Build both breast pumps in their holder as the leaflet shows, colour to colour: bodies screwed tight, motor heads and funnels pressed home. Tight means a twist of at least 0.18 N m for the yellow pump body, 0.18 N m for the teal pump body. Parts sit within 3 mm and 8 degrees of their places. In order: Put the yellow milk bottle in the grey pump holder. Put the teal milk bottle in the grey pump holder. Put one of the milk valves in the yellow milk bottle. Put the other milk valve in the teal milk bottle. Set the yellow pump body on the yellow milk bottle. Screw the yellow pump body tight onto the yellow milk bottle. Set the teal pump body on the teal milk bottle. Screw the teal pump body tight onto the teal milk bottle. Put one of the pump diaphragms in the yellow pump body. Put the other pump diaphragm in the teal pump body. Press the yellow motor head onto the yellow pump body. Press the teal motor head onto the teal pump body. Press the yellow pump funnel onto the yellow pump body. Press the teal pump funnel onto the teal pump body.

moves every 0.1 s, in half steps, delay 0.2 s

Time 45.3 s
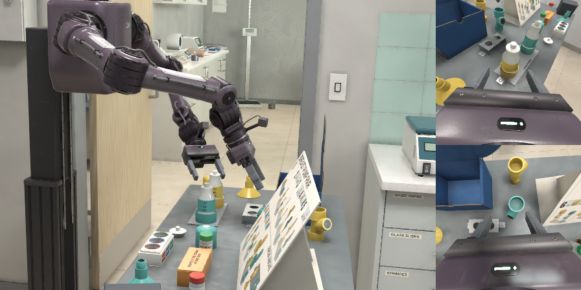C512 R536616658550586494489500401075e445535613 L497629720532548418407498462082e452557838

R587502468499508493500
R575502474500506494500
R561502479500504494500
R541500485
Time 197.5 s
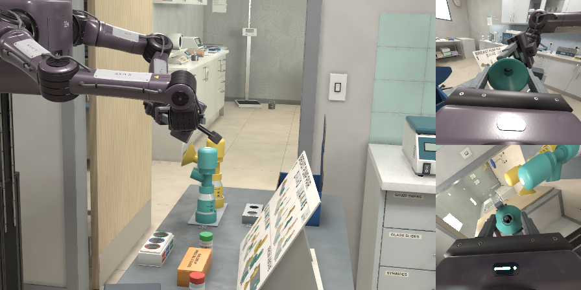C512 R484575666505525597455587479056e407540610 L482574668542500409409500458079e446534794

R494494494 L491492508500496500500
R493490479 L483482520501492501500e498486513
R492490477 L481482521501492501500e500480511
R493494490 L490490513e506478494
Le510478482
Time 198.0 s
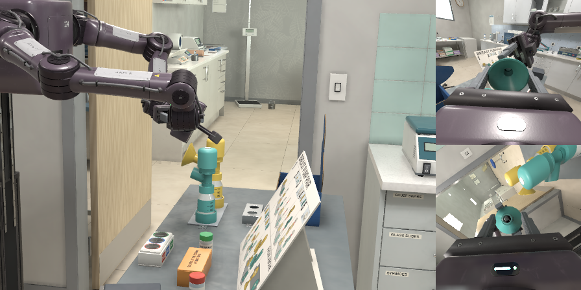C512 R484574664505525597455587479056e408538609 L481573670545501411411499455079e445532796

R497496500494500497524e499490496 L493488501501494501500
R497494480480500491500e489472480 L477462505506476509500
R497490469466498486500e486452474 L459452509510458513500
R499494479454498481500e485446470 L455494514511448514500
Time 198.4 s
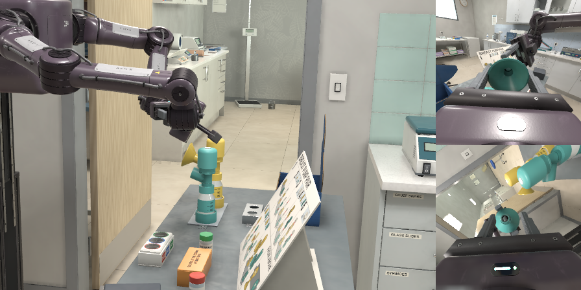C512 R484574661505527596456587478056e407535608 L479571672548502412412499452079e446528795

R504500493448498478500e483446477 L460548514511446514500
R511500497446498477500e493450487 L472586514511448514500e506570377
R516502496448498478500 L480602514510454516500e497552357
R511500497456498481500 L479592507508464514500e496504356
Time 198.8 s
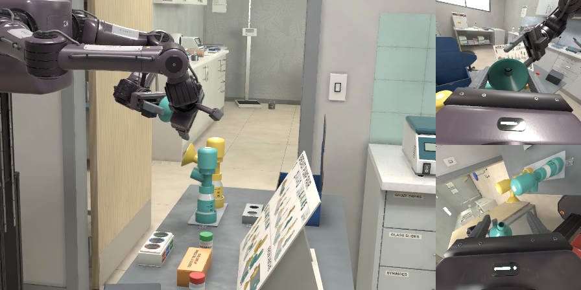C512 R485573656509555583468580450080e402525601 L471570674575514435435496424079e448533786

R507498499466498486500 L482572507507472510500e496454367
R504496499470498487500 L486558511506474506500e488464402
R504496499462498484500 L484560513506472506500e481516449
R509496497452498480500 L479574515507470510500e478560480
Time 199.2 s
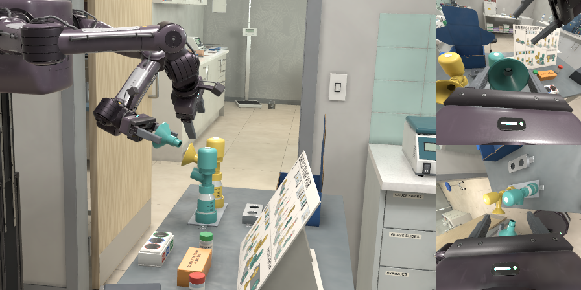C512 R488574655518578560479563425080e401518600 L468590675587526459459496409079e447533754

R513494499446498477500 L480566514506474509500e480566500
R514492497445496478500 L487546510504480507500e486554508
R514492494449496480500 L493524507e491536511
R510492493456498481500 L496510504501498501500e497518508
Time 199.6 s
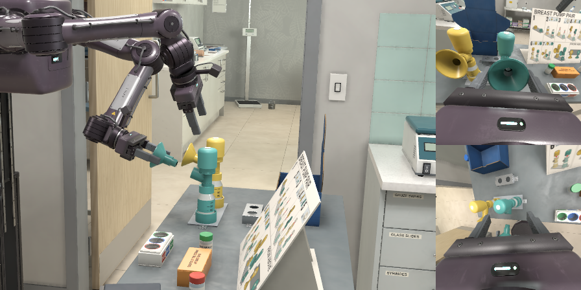C512 R490573653529590531488536408080e403512601 L464605677593532480479499402079e443539745

R506492494468500484500 Le500510508
R503494497479500490500
R501496499487500496500
hold
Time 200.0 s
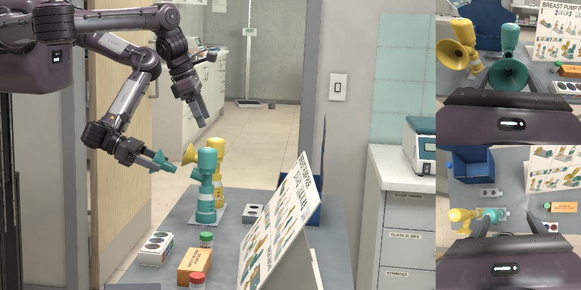C512 R493571652542591502493505400080e406508605 L464609678593534485484500401079e442543746

hold
R497498503
hold
hold
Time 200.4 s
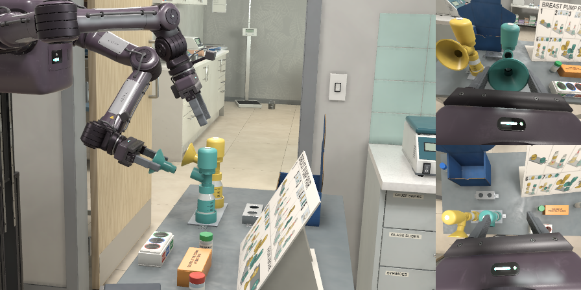C512 R494571651544590497493500400080e408507606 L464608678593534485484500401079e442542746

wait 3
R500500503
hold
hold
L499498501
L506496500
L516496502
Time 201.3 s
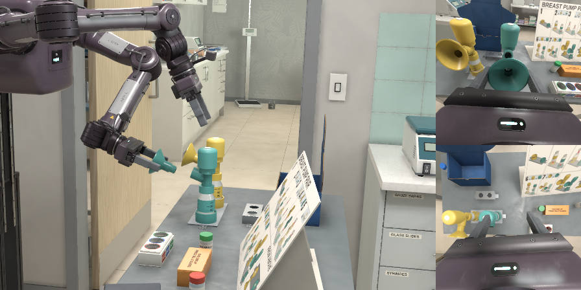C512 R494571651544590497493500400080e408507607 L464608678593534485484500401079e442542746

L524496502499498499500
L528494500
L523494500
L517496500
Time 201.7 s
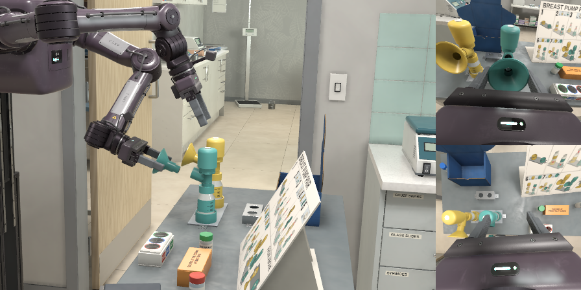C512 R494571651544590497493500400080e408507607 L467608677593534485484500401079e442544748

L516500499
L517502500
L514504500
L513504502
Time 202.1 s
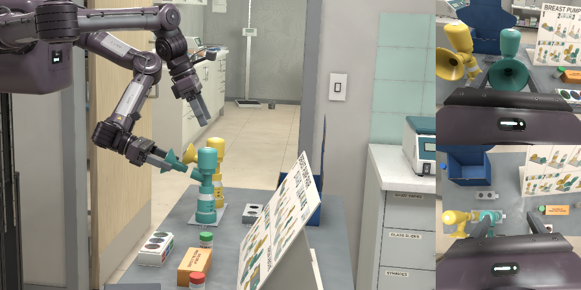C512 R494571652544590497493500400080e408507607 L473608677593534485485500401079e442547752

L510504502
L511504500
L511502500
L510502502
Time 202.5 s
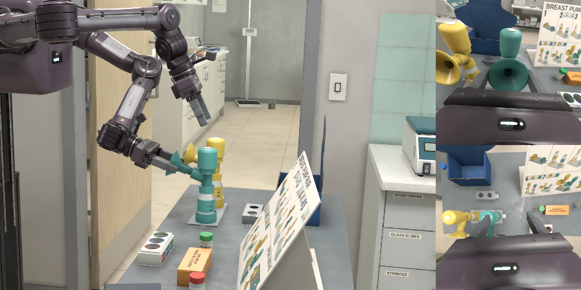C512 R494571652544590497493500400080e408507607 L476609676593534485485500401079e441550755

L508500500500500503500
L510496499500500506500
L510492499500500508500
L514490500501500510500
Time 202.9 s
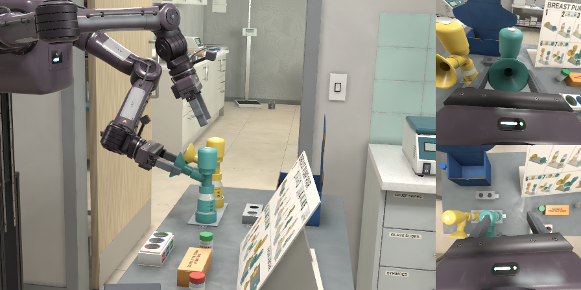C512 R494571651544590497493500400080e408507607 L479610676593535485485500401079e440553757

L517492500501500510500
L520496500500502508500
L530500499501500507500
L540502498500500506500
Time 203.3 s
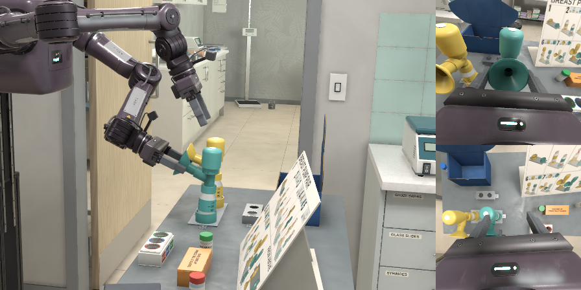C512 R494571652544590497493500400080e408507607 L482609675590542486485500401079e439557763

L548504498499500504500
L554504498500500503500
L552504502
L544504508499494499500
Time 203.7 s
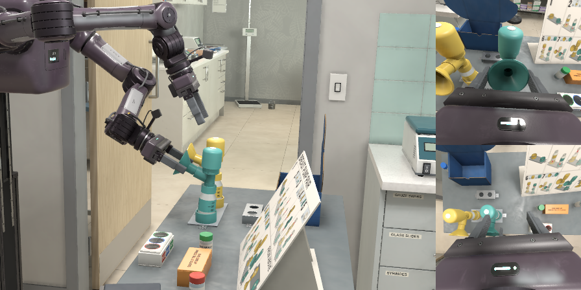C512 R492571652544590497493500400080e408507607 L483609674587547485483500401080e435562766

L525500517499492496500
L508498523499492490500
L497496525499492490500e512480480
L488496523501492493500
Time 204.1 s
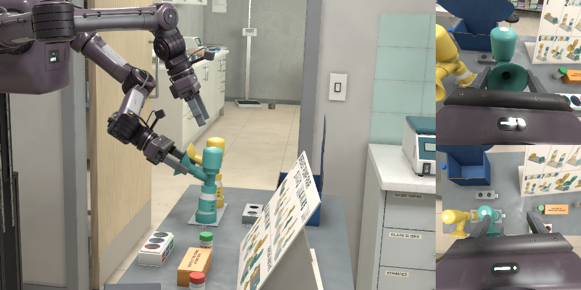C512 R493571650544590497493500400080e408507607 L484609672587547483481499402077e435563766

L490496518
hold
hold
hold
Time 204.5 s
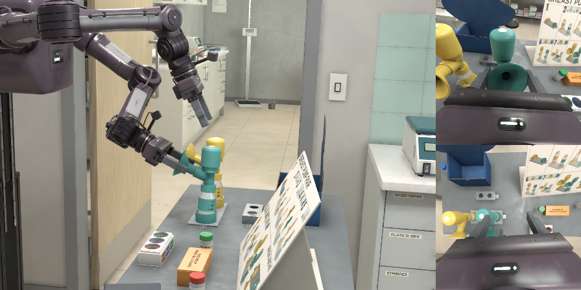C512 R495572652544590497493500400080e408507607 L483609674589542482482498402077e438559765

L494496511500500497500
L491498508497504494500
L491502506496510493500
L490504501493514493500
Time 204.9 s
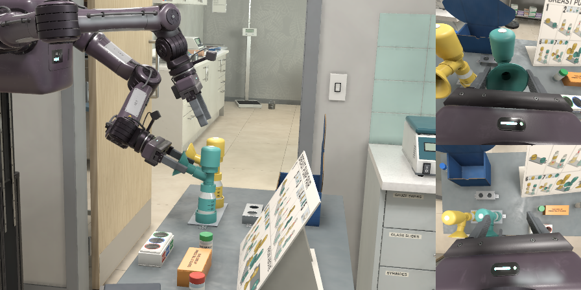C512 R494571651544590497493500400080e408507607 L483609674589541482481498402077e438558765

L492502497493512493500
L494502497496510496500
L496500499497506497500
L497500503499502499524
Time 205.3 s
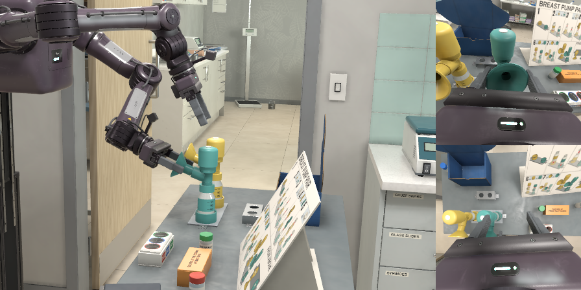C512 R494571652544590497493500400080e408507607 L482609674589536472472495404076e439557767

L497498503
hold
hold
hold
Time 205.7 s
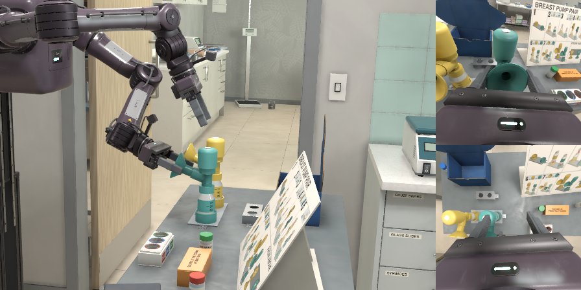C512 R494571651544590497493500400080e408507606 L481610674589534469470494405079e439557768

hold
L494498503
L484494507
L472488511
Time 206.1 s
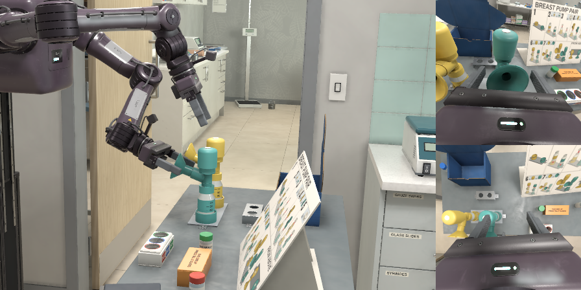C512 R494571651544590497493500400080e408507606 L481610674589534470470494405100e439557768

L459482515
L452480516
L457484514501494499500
L466490511504488499500
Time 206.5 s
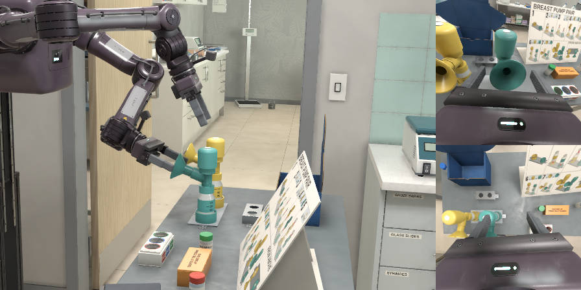C512 R494571652544590497493500400080e408507606 L475607676589534469469494405100e441554766

L479496504504482499500e502468436
L489500500506480497500e496482453
L494500500506484497500
L494500503503490500500
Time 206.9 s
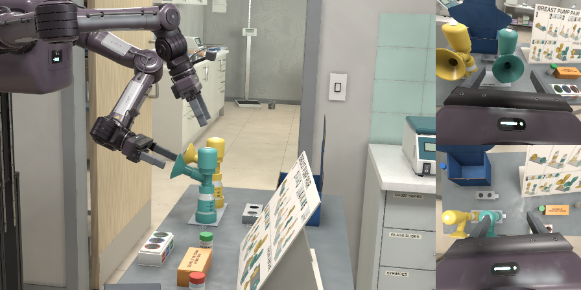C512 R494571651544590497493500400080e408507606 L469606677592534479479497402100e443545753

hold
hold
hold
L497498503500500500460
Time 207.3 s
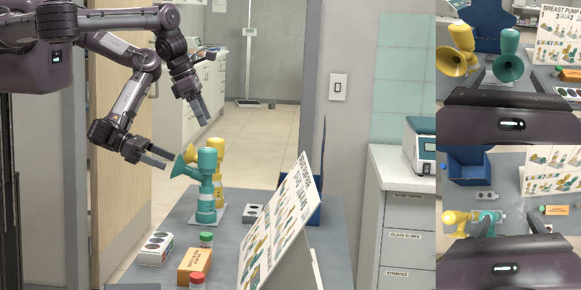C512 R494571652544590497493500400080e408507607 L469606677593534486485499401100e442544748

L497498503501500499460
L497498503500500500460
hold
R497498503 L497498503500500500500
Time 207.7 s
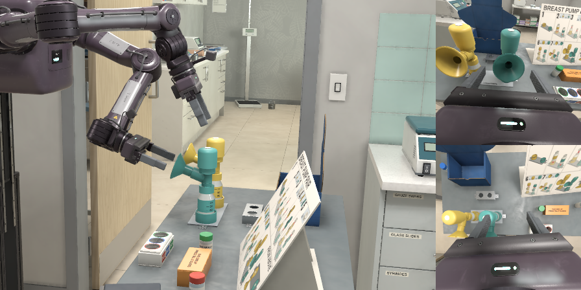C512 R494571651544590497493500400080e408507607 L469606677593534486485500401100e442544748

L497498503500500500460
L497498503500500500460
L497498503500500500470
hold
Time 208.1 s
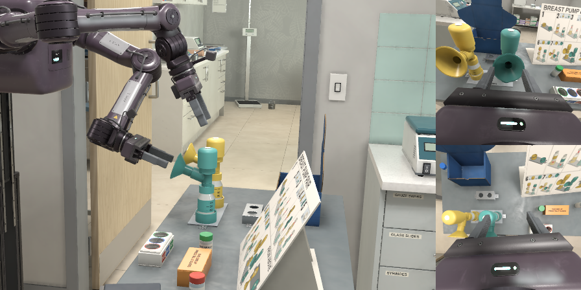C512 R494571651544590497493500400080e408507606 L469606677593535486485499401060e442544748

hold
hold
hold
hold
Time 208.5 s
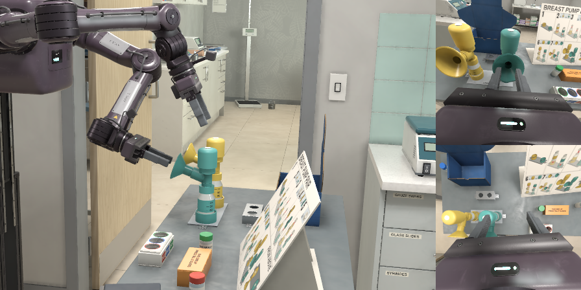C512 R494571651544590497493500400080e408507606 L469606677593535486485500401031e442544748

hold
L510504502
L523510500500500497500
L523508500
L517504497500502500500
L516500499501502504500
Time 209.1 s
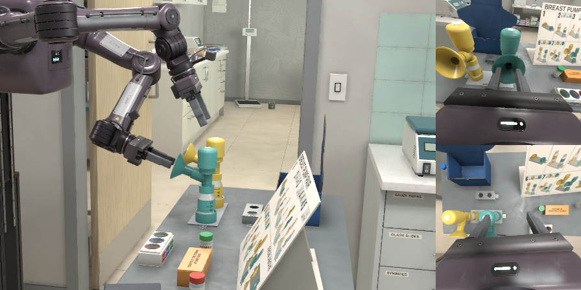C512 R494571651544590497493500400080e408507606 L472608677593534486485500401031e441547750

L514494500501500507500
L516488499500500511500
L518488499501500513500
L523494500501500510500
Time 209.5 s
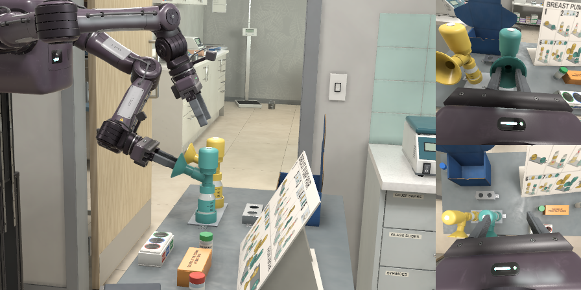C512 R494571651544590497493500400080e408507606 L476608676592537486485500401031e440552756

L530498499501500507500
L540502498500500506500
L548504498499500504500
L555506499500500503500
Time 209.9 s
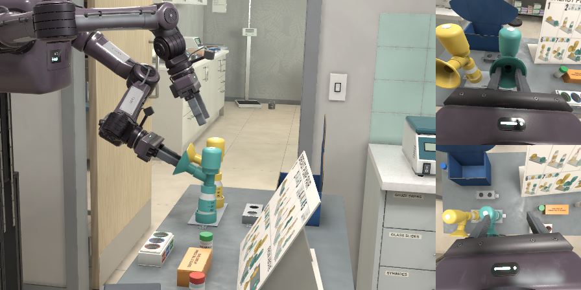C512 R493571652544590497493500400080e408507607 L478607675588545486485501401031e438559763

L558506499
L558508502499498499500
L555506502
L541504505499498493500
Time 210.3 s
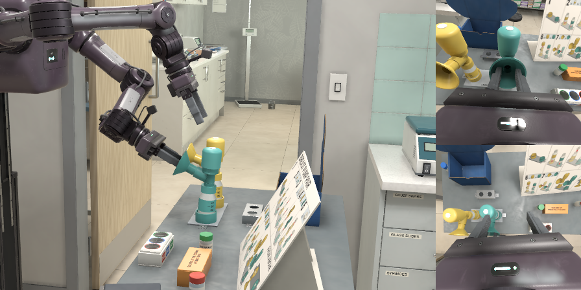C512 R492570652544590497493500400080e408507607 L478607675586549486484500401030e435563766

L524502507497498489500
L508502511496498484500
L494504511497498483500
L489508511499498484500
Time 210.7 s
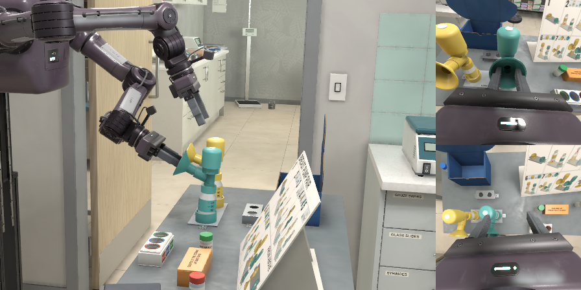C512 R493571651544590497493500400080e408507607 L478607674587546486484500401030e437560764

L484508513499498487500
hold
L494500503
hold
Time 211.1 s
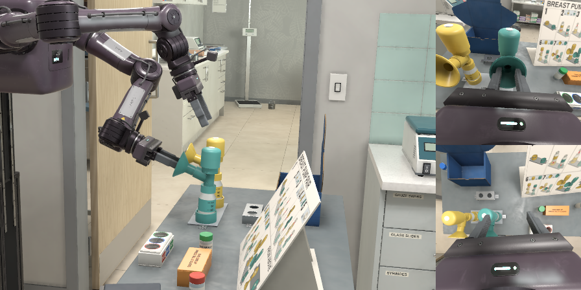C512 R494572652544590497493500400080e408507607 L477608676592536485484500401029e441552757

hold
hold
hold
hold
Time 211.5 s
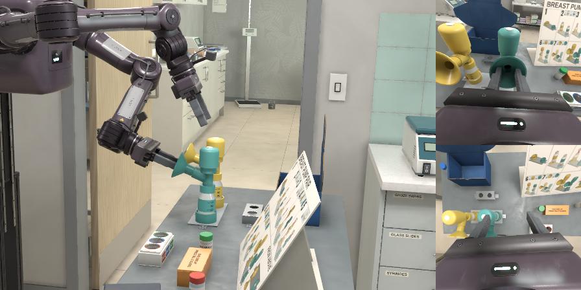C512 R494571651544590497493500400080e408507606 L476608676592536486485500401030e441552756

L496498504
hold
hold
hold
L503494500500500503500
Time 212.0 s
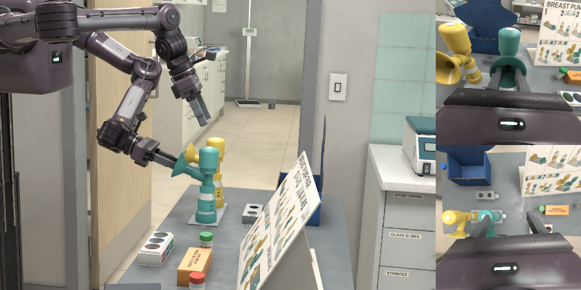C512 R494571651544590497493500400080e408507606 L476608676592536486485500401030e441552756

L510488502500500508500
L511488503501500510500
L511492503501500507500
L518496499500500506500
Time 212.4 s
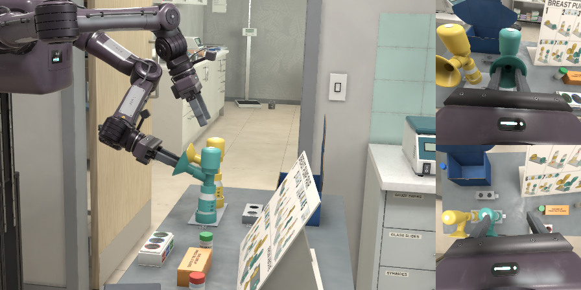C512 R494571651544590497493500400080e408507606 L477607676591540486485500401030e440553759

L531498497500500506500
L541502499500500506500
L551504498501498504500
L559506498500498503500
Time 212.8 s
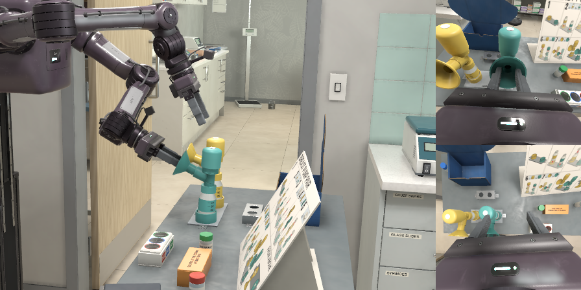C512 R493571652544590497493500400080e408507607 L478607675588546486484500401030e438559764

L566508499499498501500
L568508501
L572510502499498499500e486518506
hold
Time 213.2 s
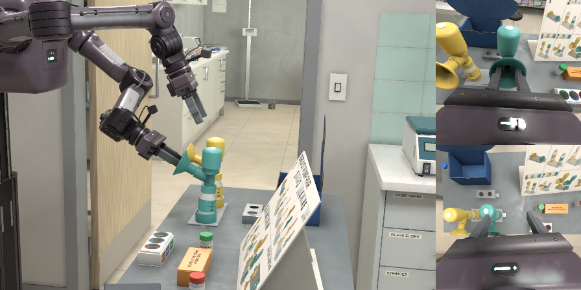C512 R491570652544590497493500400080e408507607 L478607674585550486484500401030e434563766

L514508500501500501500 B500500500
L514508500
hold
hold
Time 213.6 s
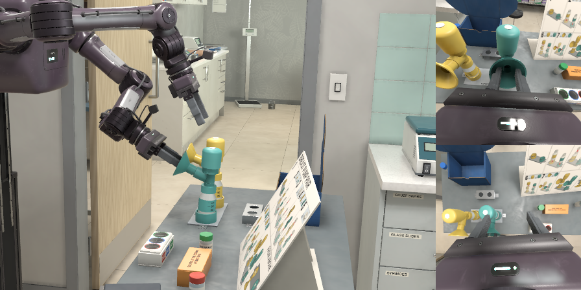C512 R493571651544590497493500400080e408507607 L478607673584552486484501401029e434564766

hold
L517504503499500499500
L514502503
L511502503
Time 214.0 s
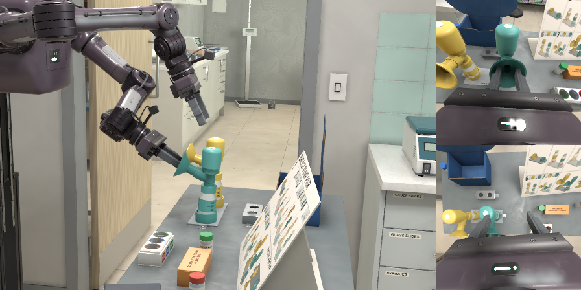C512 R493571652544590497493500400080e408507607 L478607674584552487484501401029e434564765

L510502504
L507500504
L506500506
L504500504
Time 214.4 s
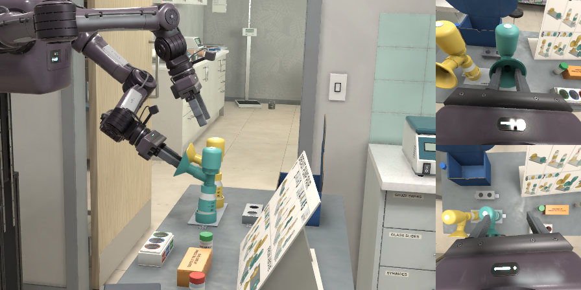C512 R494571651544590497493500400080e408507607 L478607674584552487484501401029e435563765

L501500504
L499498504
L499498504497500497500
L499498507497500491500
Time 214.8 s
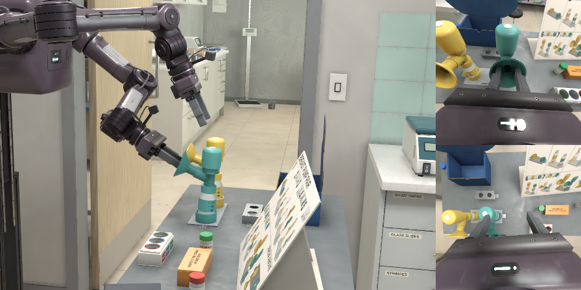C512 R494571651544590497493500400080e408507607 L478607674584552486484501401029e435563765

L500498511497498486500
L498500513496498482500
L496500513496498482500
L493504510499498487500
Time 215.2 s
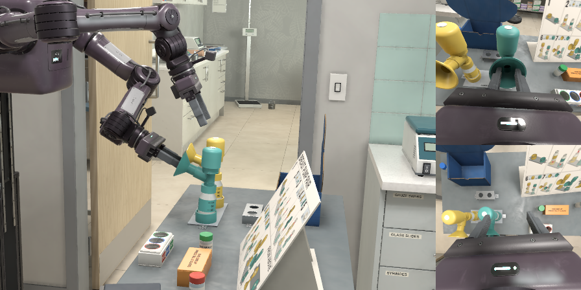C512 R494571651544590497493500400080e407507607 L478607675588545485484500401029e437559764

L489506506500498492500
L489506506500500492500
L493506504500500494500
L493504504500500497500
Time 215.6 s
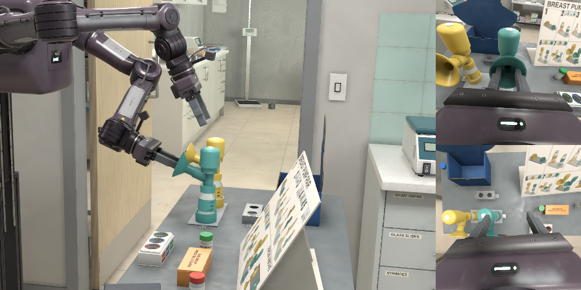C512 R494571651544590497493500400080e407507607 L477608676592536485484499401030e440553758

hold
hold
hold
hold
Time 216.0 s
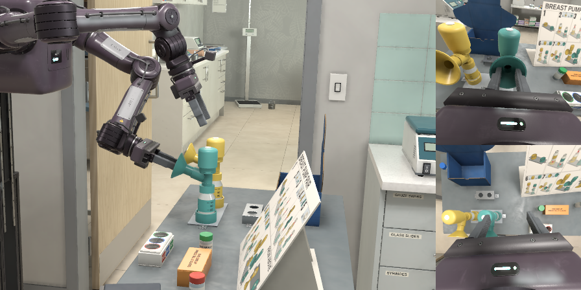C512 R494571651544590497493500400080e407507607 L476609676593534484484500401030e440551755

L493498504
L479494507
L462484509
L445472518
L440464533e521424476
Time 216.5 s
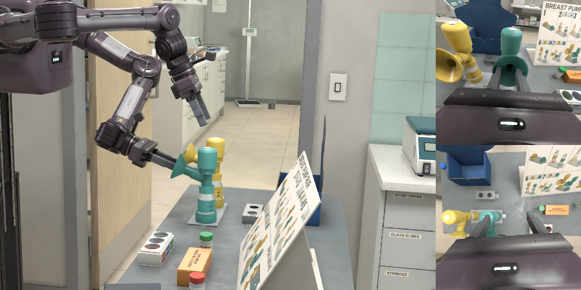C512 R494572651544590497493500400080e407507607 L473608677593534485484500401031e441550754

L450454555e527418507
L464452563e525428526
L474458559e518446533
L480466548e512464535
